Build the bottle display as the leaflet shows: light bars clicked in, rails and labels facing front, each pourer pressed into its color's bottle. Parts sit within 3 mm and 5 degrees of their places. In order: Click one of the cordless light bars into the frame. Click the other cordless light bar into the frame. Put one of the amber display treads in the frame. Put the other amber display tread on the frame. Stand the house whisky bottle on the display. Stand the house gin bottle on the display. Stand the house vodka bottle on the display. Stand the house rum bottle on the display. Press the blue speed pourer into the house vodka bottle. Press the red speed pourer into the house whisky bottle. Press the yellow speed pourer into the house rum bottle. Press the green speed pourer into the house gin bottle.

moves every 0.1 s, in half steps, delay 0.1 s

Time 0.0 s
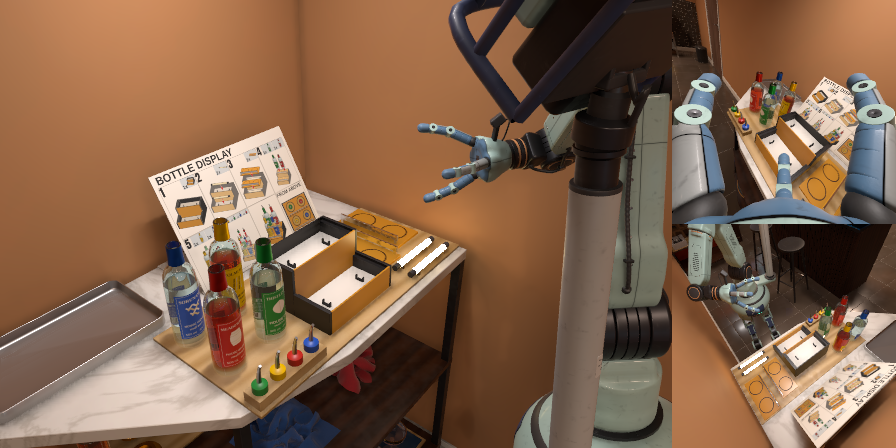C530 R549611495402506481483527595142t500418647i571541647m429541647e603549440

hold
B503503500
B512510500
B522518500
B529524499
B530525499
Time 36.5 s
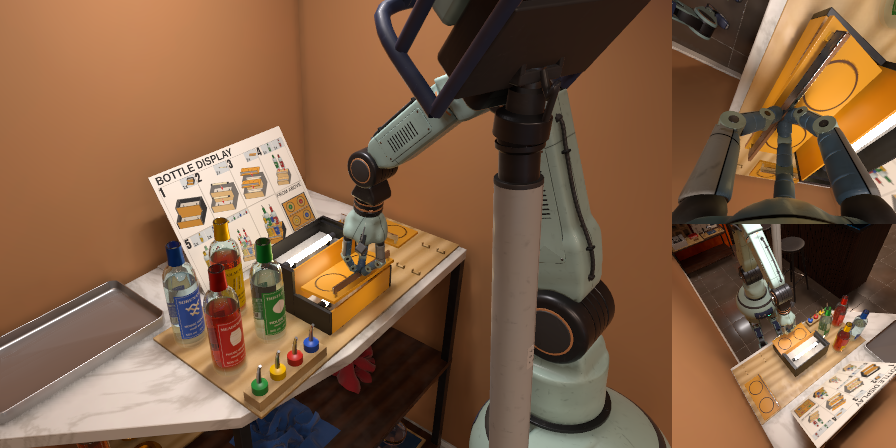C530 R515671495494600505422492563000t500490644i504504646m495504645e569552445

R490512501509494505500
R495512502502498501500
R496508503498500499500
R496506503
R496502503
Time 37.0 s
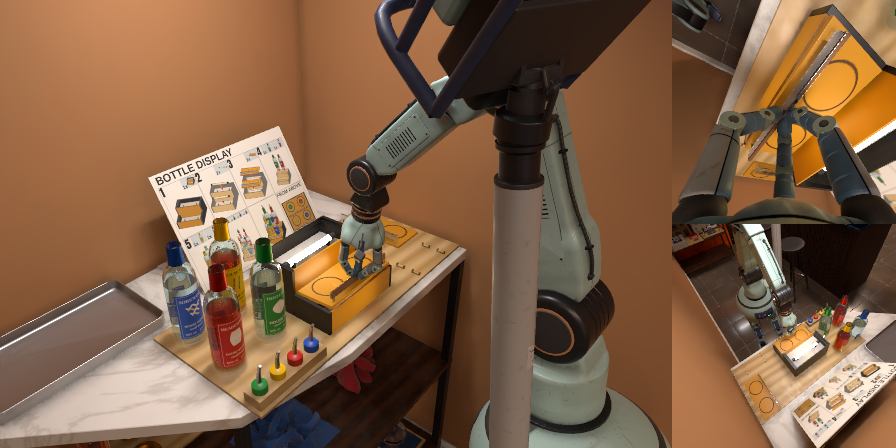C530 R513674495492599508421489560000t500490644i504504646m494504645e567553446

R496500503
R499502502502500501500
R503506499504500505500
R504510497507500508500
R505512496508500509500
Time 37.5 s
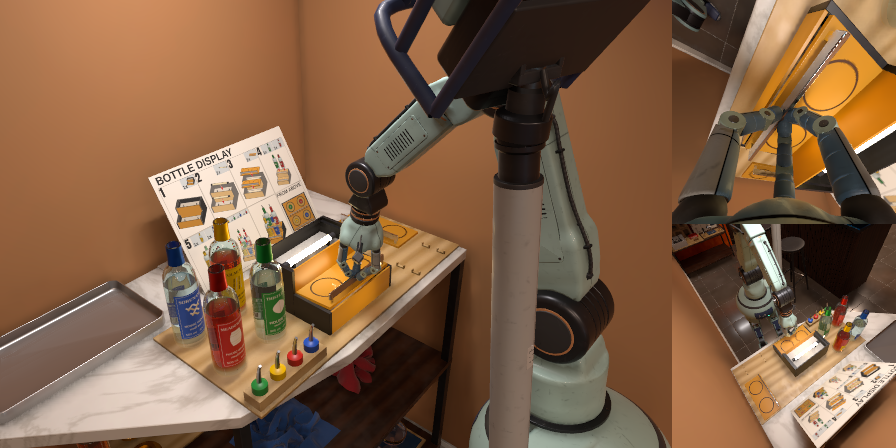C530 R512675496491599509421487560000t500490644i504504646m495504645e566553447

R504510497507500508500
hold
hold
R500500500t500527481i465478463m534480466
Rt500514492i481488485m519489486
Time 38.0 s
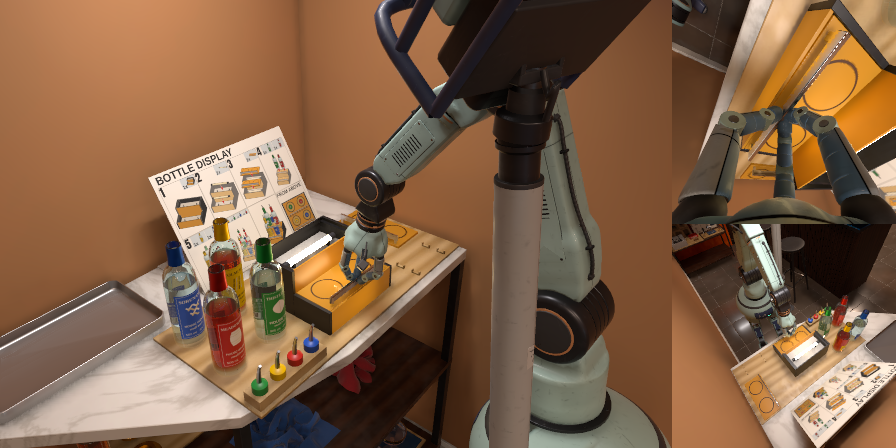C530 R513677496486598513422481559000t500490644i504504646m494504645e568553446

Rt500499500i499500500m501500500
Rt500498500i502501500m498501500
R500502500t500496500i503502500m497501500
Rt500489500i512506499m490505499
Rt500486501i513505499m490505500
Rt500492502i512504500m491504501
Rt500500501i506502500
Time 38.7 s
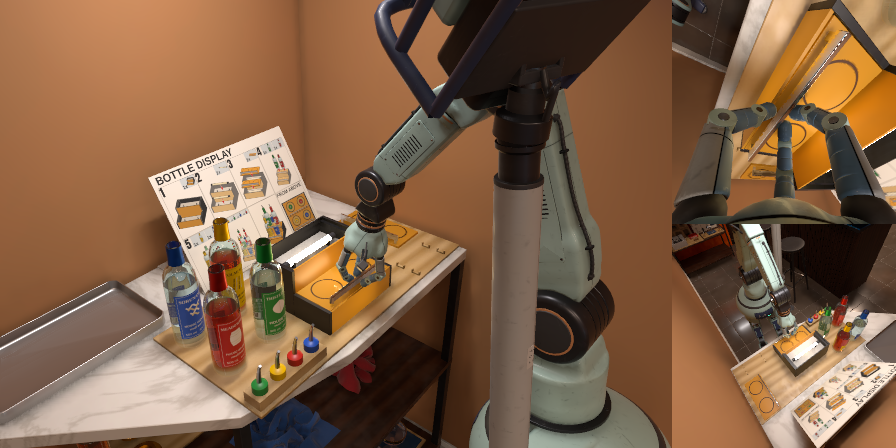C530 R513677496485598513422480559020t500479645i513509646m486509645e568553446

Rt500503501
hold
Rm499500500
hold
Rt500499500i501500500m498501500
R500488500502502501500t500496500i503502500m496502500
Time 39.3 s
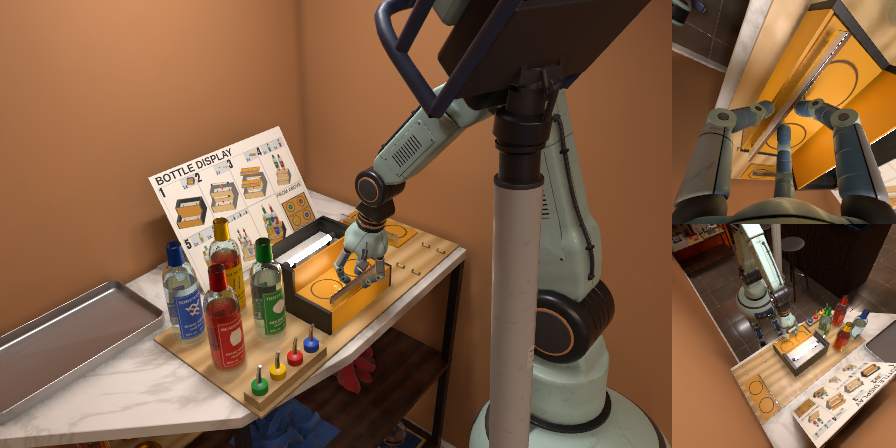C530 R513677496485598513422480559028t500478647i519511646m481511646e568553446

R501472503503506502500
R504462518506512506500
R507460541508520509500
R509462553512528511500
R508468555514530512500
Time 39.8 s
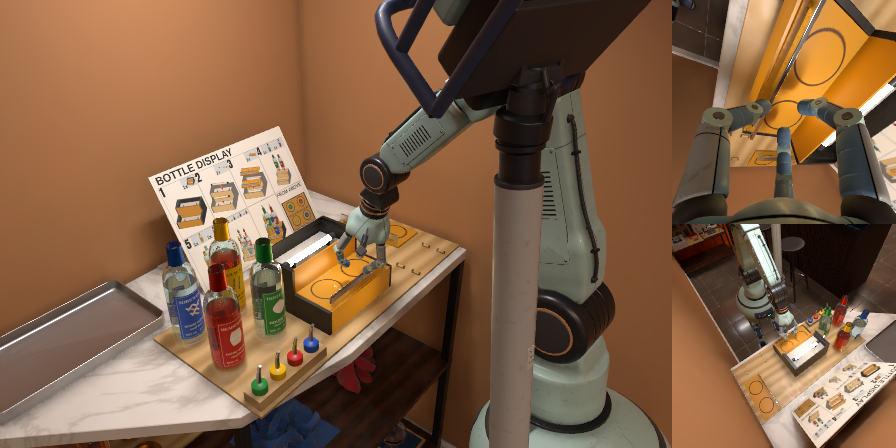C530 R514669502482596521431473567036t500474647i522513646m478513647e572551442

R507470552515530513500
R509470553515530513500
R509472553515530513500
R507474552515532513500
R507478552514532512500
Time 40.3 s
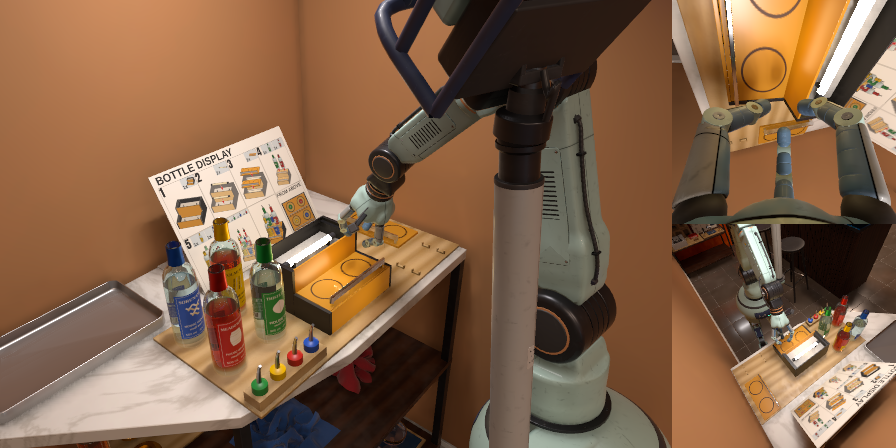C530 R516661517479590539456456578036t500474647i522513646m478513647e575550441

R507482552514530512500
R507486552514532512500
R506492554512534511500
R507498557509534508500
R508504559506536506500
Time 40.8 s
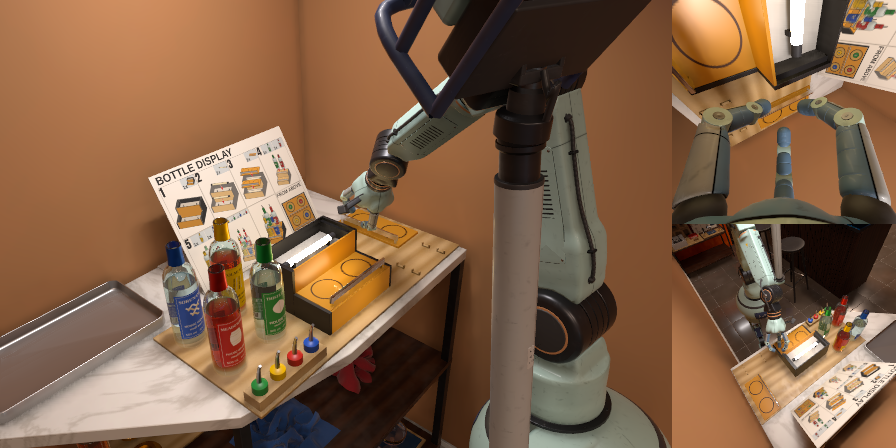C530 R517657532484582554486444581036t500474647i522513646m478513647e573551444

R506508563503538504500
R506516563499536502500
R507524561497536501500
R507530561496536500500
R505536560495536497500
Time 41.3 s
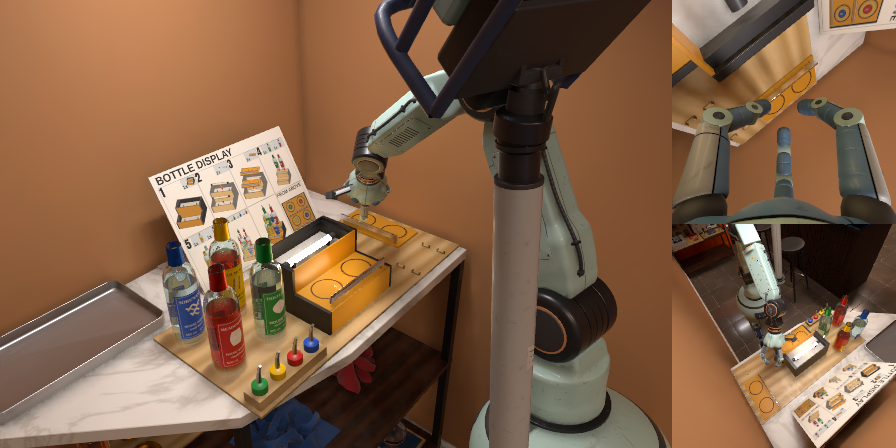C530 R519662549502582557515444581036t500474647i522513646m478513647e564557456

R505540560495536497500
R505542560494536499500
R506542559494534499500
R506540559494534499500
R505538556494534499500
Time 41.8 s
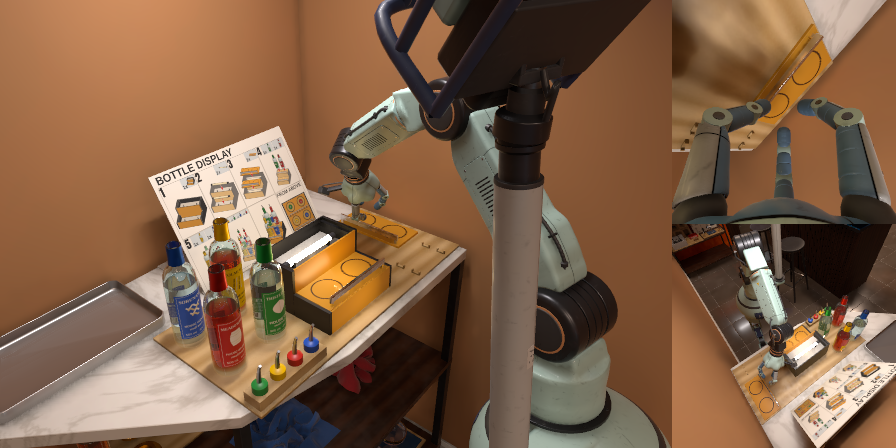C530 R521673565522586547541448575036t500474647i522513646m478513647e553572473

R505534549497528498500
R503526536498520499500
R503514520500512500500
R501504507500504500500
hold
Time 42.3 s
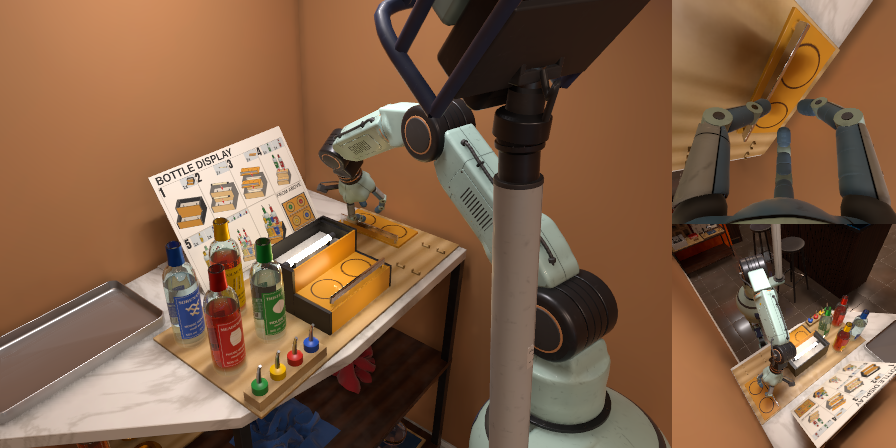C530 R523680574532587539555450567036t500474647i522513646m478513647e547587484

hold
R501502498
R505518496
R507532492
R504536493
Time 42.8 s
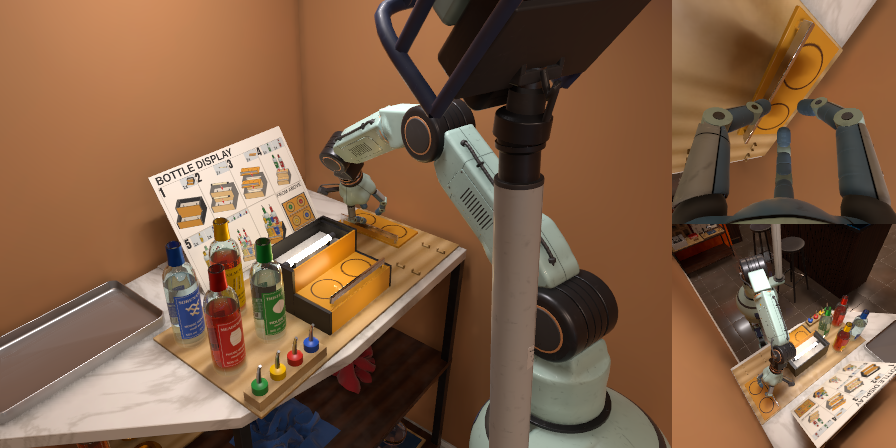C530 R523683574531587539554450567036t500474647i522513646m478513647e547587484

R502530497
R501528498500498500500
R500524500
R500514500
hold
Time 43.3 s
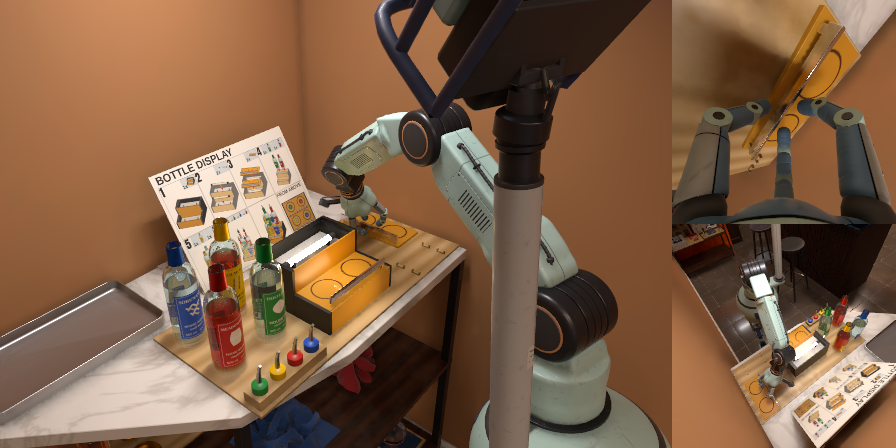C530 R524690573531587539554450568036t500474647i522513646m478513647e546589486

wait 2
Rt500505500i497498500m504498500
hold
Rt500505500i497498500m504498500
Rt500505500i497498500m504498500
Rt500505500i497498500m504498500
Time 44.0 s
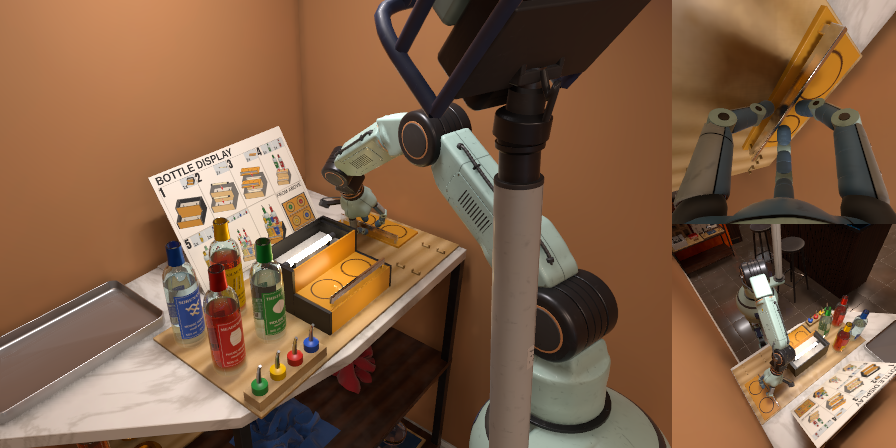C530 R524690573531587539554450568028t500479647i520512646m481511647e546590486

Rt500505500i497498500m504498500
Rt500505500i496498500m504497500
Rt500505500i496498500m504497500
Rt500505500i496498500m504497500
Rt500500499i496498501m505497500
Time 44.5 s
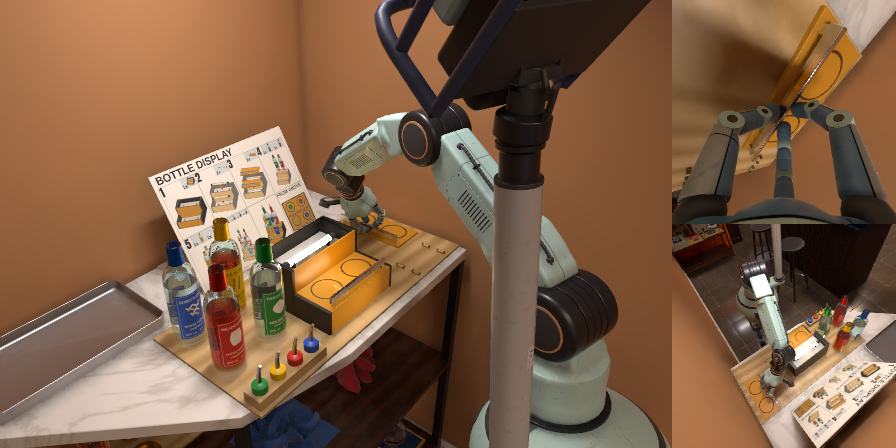C530 R524690573531587539554450568016t500486647i515509646m486508647e546590486

Ri496497500m506497499
Ri495496500m506496499
Ri495496499m506496499
Ri495496499m506496499
Rt500500501i494496499
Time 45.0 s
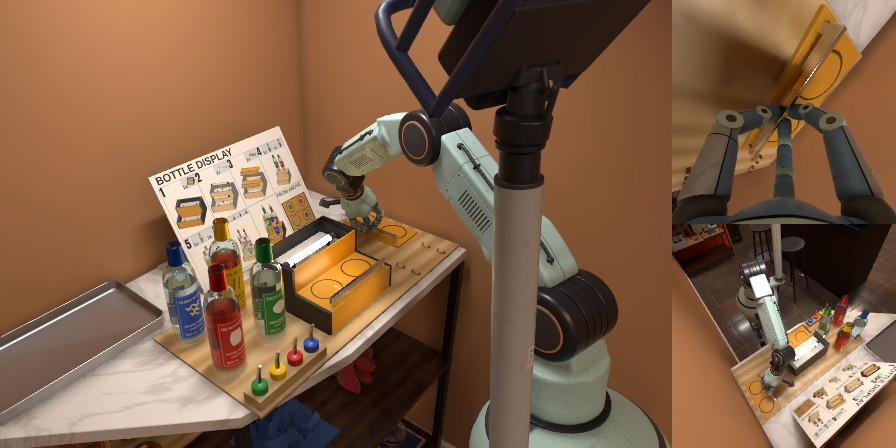C530 R524690573531587539554450568009t500485646i510507647m491506648e546590486

hold
Rt500506497i492495495m509494494
hold
Rt500507497i492494495m510493495
Rm509494495
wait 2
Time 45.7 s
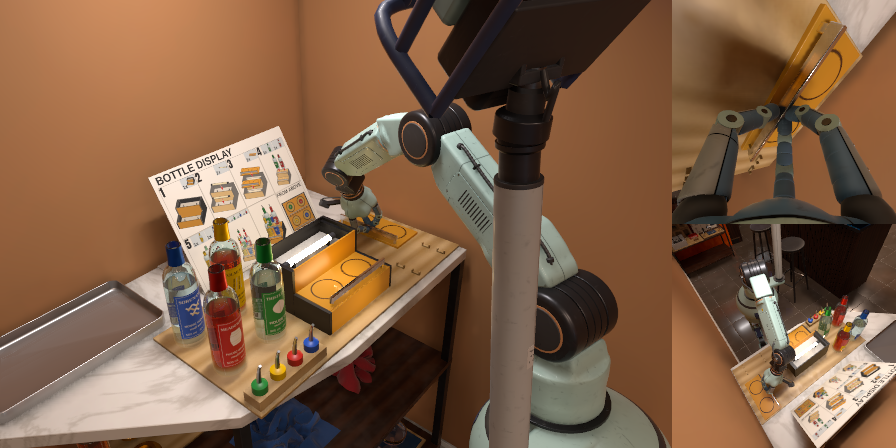C530 R524690573531587539554450568004t500486647i507505647m495504648e546590486

R499474497
R498446495500498500500
R494430483500486500500
R489430471501474498500
R484436463501468498500
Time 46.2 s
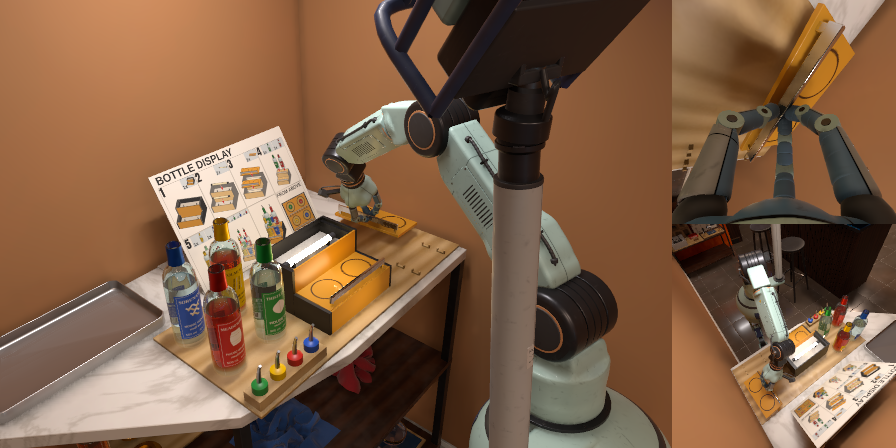C530 R522679570528587541549450572004t500485647i507505647m495505648e548584482

R481444460500464500500
R482450458500464500500
R484450459501464498500
R481450460501464498500
R481452460500464500500
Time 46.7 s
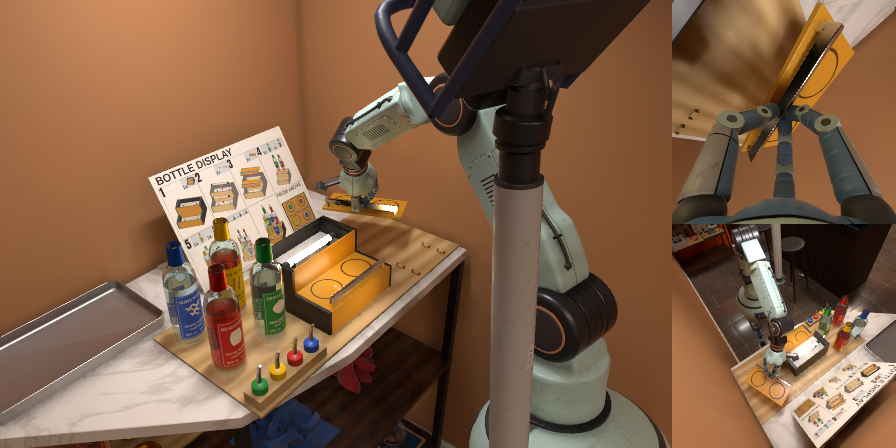C530 R517664560513586549522449583004t500485647i507505647m495504648e555568469

R482456458500464500500
R482460458500464500500
R481464457500464500500
R480468454500462500500
R479472452498462499500
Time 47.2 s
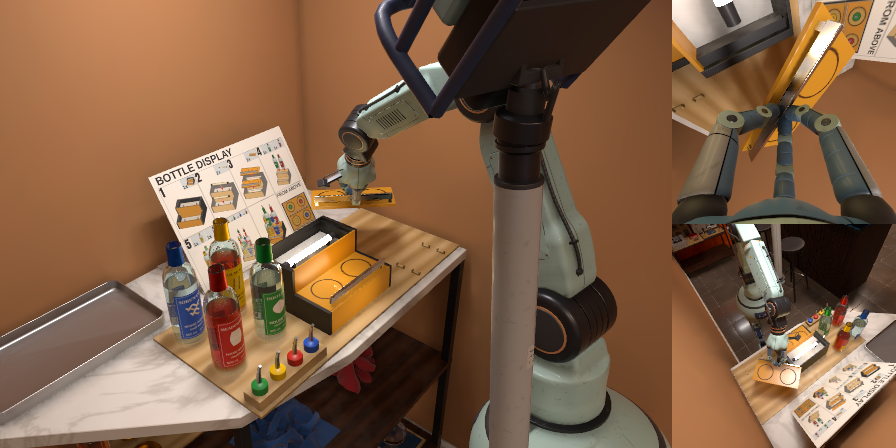C530 R512654548496586550493449586004t500485647i507505647m495505648e562558457

R477476448500464500500
R476484450500464500500
R479492452500464500500
R476498450500464500500
R472502443500464500500
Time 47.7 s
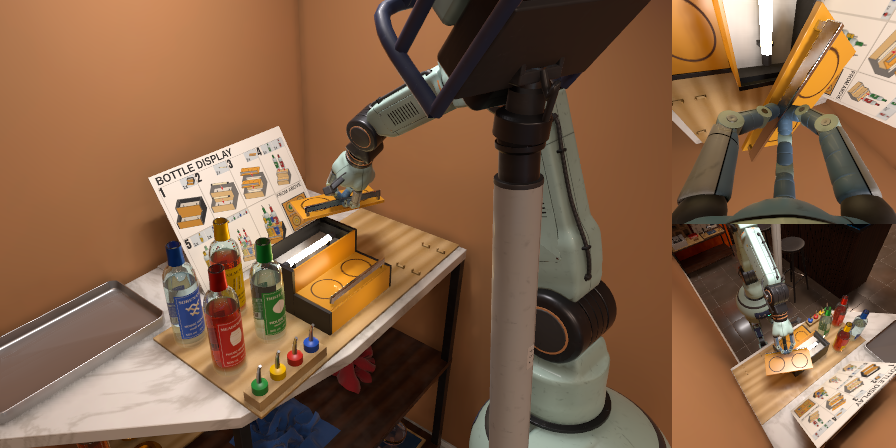C530 R505649535479586546464450578004t500485647i507505647m495505648e569553448

R472510440500464500500
R471516438500464500500
R471522438500464500500
R472522443500466500500
R477520455500472500500
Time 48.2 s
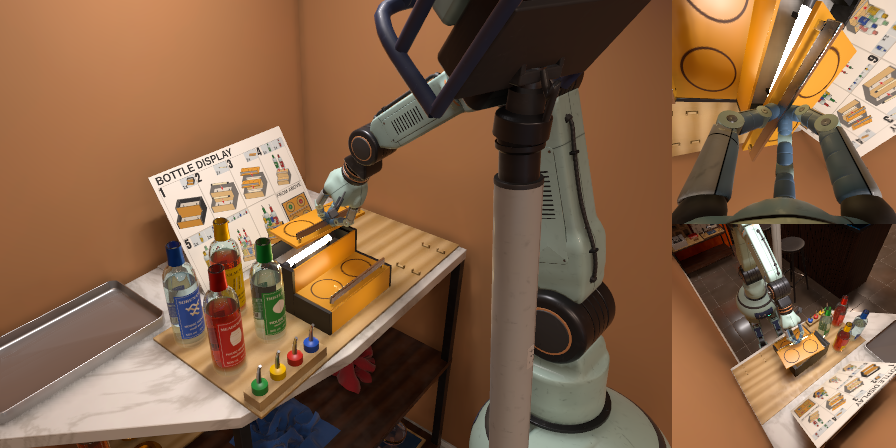C530 R497653518465587536439450562004t500485647i507505647m495505648e572551443

R484514468500482500500
R492508482500490500500
R497500494
hold
R500498500499500502500
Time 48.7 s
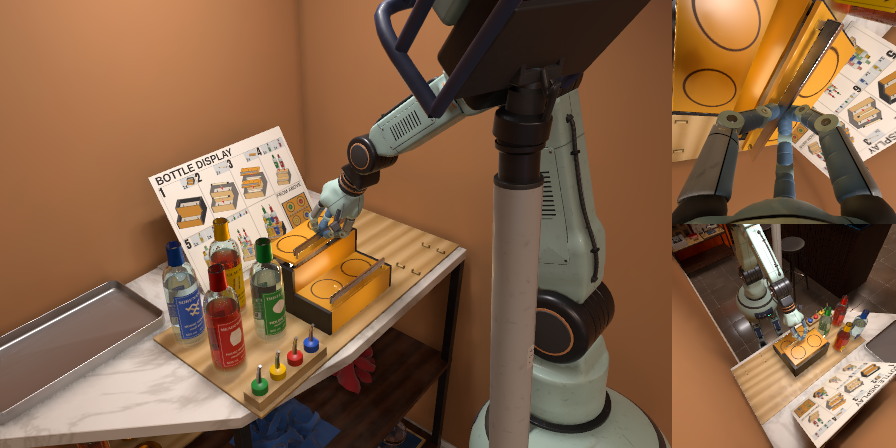C530 R494656512461587532432450554004t500485647i507505647m495505648e571551442

hold
hold
R499504502496502500500
R497510505493502501500
R497512505494500499500
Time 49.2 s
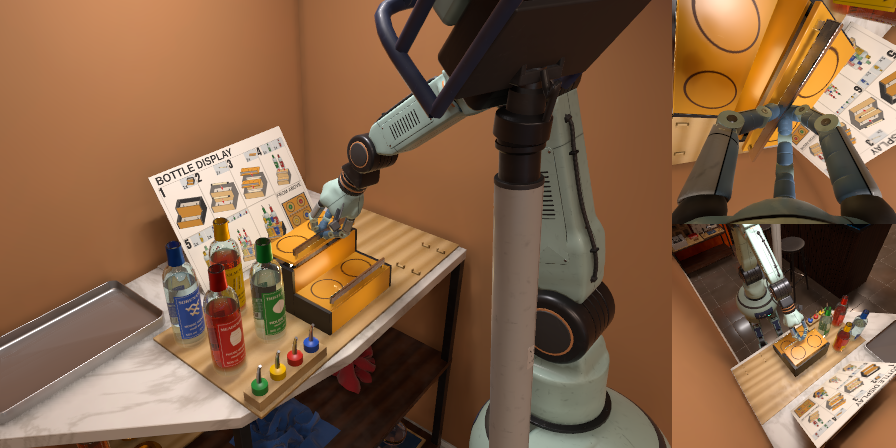C530 R494657512461587530433451556004t500485647i507505647m495505648e571551443

R498512503495500497500
R499508502
R498504503
R496500503
R496500503
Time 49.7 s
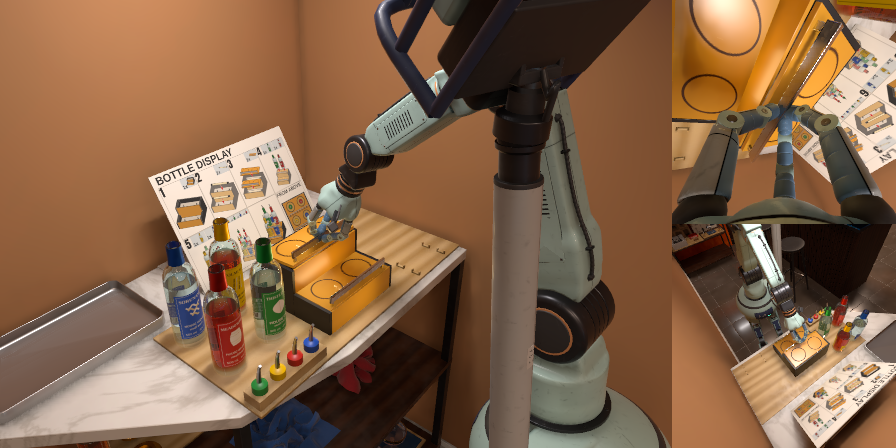C530 R493659513463589527432454557004t500485647i507505647m495505648e569552446

R500504500503500504500
R502508497505500507500
R503510495508500509500
R506512497508500509500
R505508498506500506500
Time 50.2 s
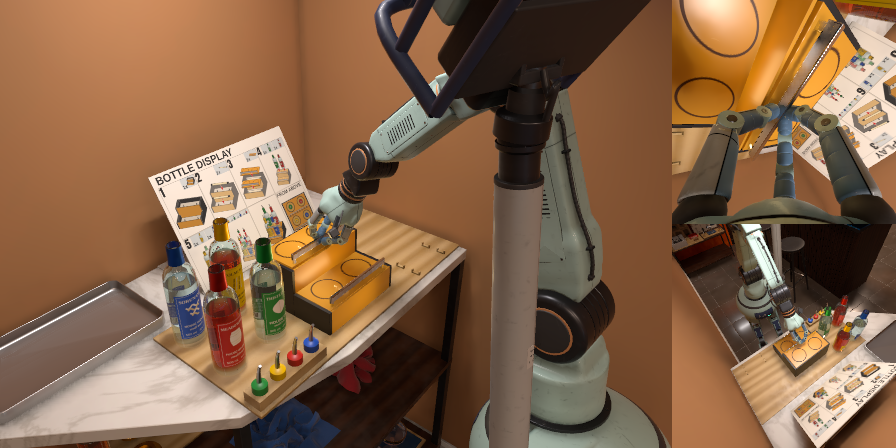C530 R493661512458585531435448555004t500485647i507505647m495505648e569552445

hold
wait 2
Rt500503498i497497496m503496496
Rt500497499i505502498m494502498
Rt500493500i511505499m487506499
Rt500493500i512506500m486506500
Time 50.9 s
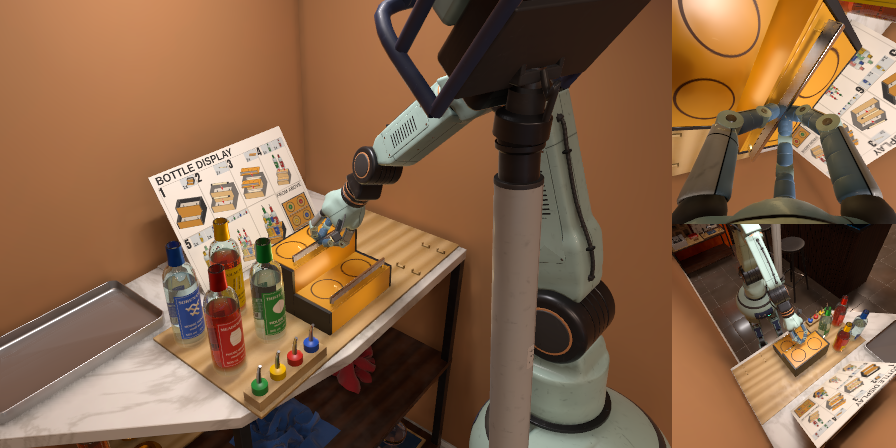C530 R494662512457584532436446554006t500485646i508506646m494505647e569552445

Rt500494501i510505501m488505501
Rt500498500i504502500m495502500
Ri501501500m499501500
hold
hold
R499474497t500487500i511506500m489506500
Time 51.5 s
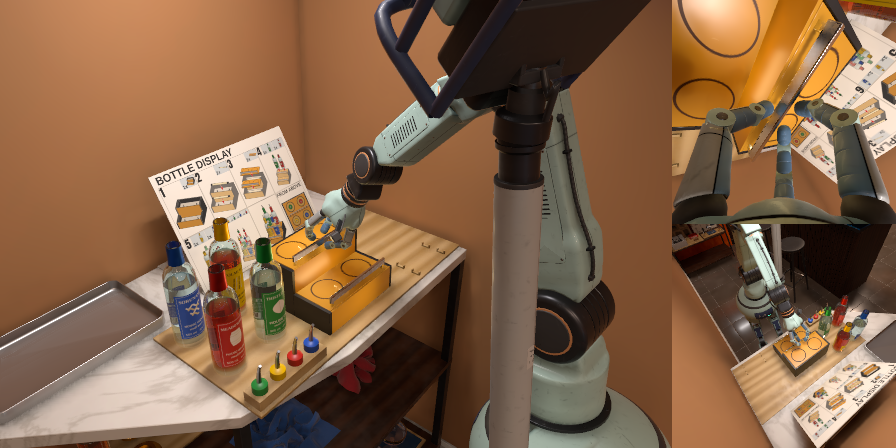C530 R494662512457584532436446554029t500478646i519511646m481511646e569552445

R496446491t500475500i521512500m479512500
R484432471502498501500t500472500i524514500m476514500
R469430448503494504500i518510500
R459436431503492504500
R454444423504492505500t500498500
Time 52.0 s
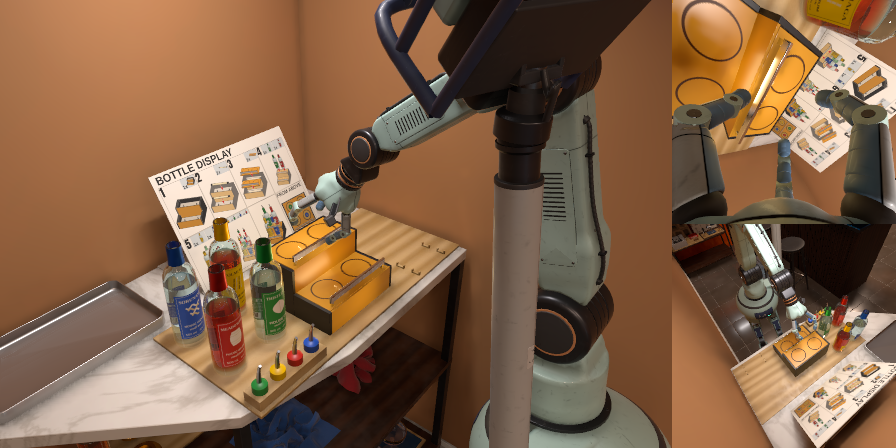C530 R489647505454583532435444552084t500449647i543525647m457525647e575549438

R452450418503492506500
R450454417503492506500
R450460414503490504500
R446470412501490503500
R445482410500492500500
